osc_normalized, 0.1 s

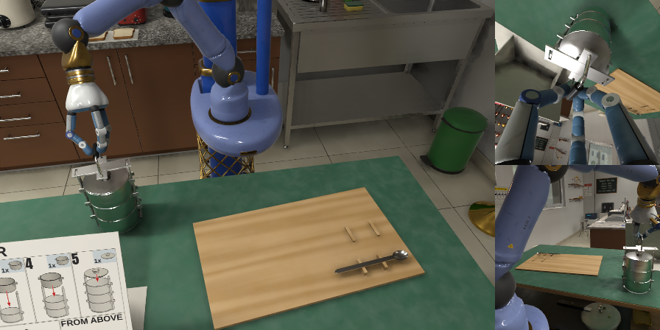R 476 -370 254, 51 6 -86, -5 100 4, 8, tips 0 -21 146, 7 4 146, -4 4 144. Base. Camera 1197 -156 800, -73 14 -67, 19 98 0

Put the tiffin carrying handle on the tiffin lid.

[-0.001, -0.001, -0.029, 0.000, 0.000, 0.000, 1.00, 0.000, 0.000, 0.000, 0.000, 0.000, 0.000, 0.000, 0.000, 0.000, 0.000, 0.000, 0.000]
